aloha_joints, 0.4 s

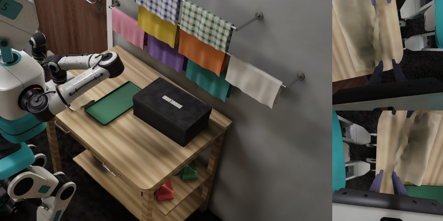R joints 112 18 -109 133 96 -68 24, 263 -50 39, 3 0 -100, 100 -6 3, 32. L joints 106 43 -108 137 95 -76 -2, 286 145 39, -2 0 -100, -100 7 2, 32. Torso joints 280. Base. Camera -542 -1353 1480, 55 46 -70, 69 -72 7
[1.856, 0.746, -1.888, 2.391, 1.652, -1.335, -0.038, 0.25, 1.948, 0.316, -1.900, 2.320, 1.676, -1.189, 0.414, 0.25, 0.280, 0.000, 0.000, 0.000]

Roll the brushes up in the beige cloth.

[1.865, 0.748, -1.880, 2.388, 1.669, -1.343, -0.043, 0.25, 1.952, 0.323, -1.890, 2.313, 1.698, -1.197, 0.395, 0.25, 0.280, 0.000, 0.000, 0.000]
